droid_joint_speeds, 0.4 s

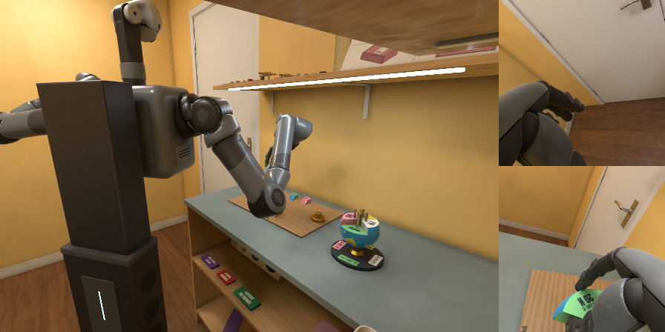R joints -2 30 24 126 71 -98 -12, 447 -324 223, -9 28 -96, 85 53 8, 70, tips 17 31 124, 27 82 125, 6 153 101, -16 85 121. L joints -30 75 55 131 84 -82 23, 419 441 397, 0 -1 -100, -100 -1 0, 96, tips 17 13 122, 29 -106 123, 6 -107 125, -18 -107 121. Torso joints 739. Base. Camera -570 -517 495, 93 27 -25, 28 -96 -1

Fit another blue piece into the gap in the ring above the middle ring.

[0.00, 0.00, 0.00, 0.00, 0.00, 0.00, 0.00, 0.43, 0.000, 0.000, 0.000, 0.000, 0.000, 0.000, 0.000, 0.000, 0.000, 0.000, 0.000, 0.000, 0.00, 0.00, 0.00, -0.01, 0.00, 0.00, 0.00, 0.00, 0.000, 0.000, 0.000, 0.000, 0.000, 0.000, 0.000, 0.000, 0.000, 0.000, 0.000, 0.000, 0.000, 0.000, 0.000, -0.377]
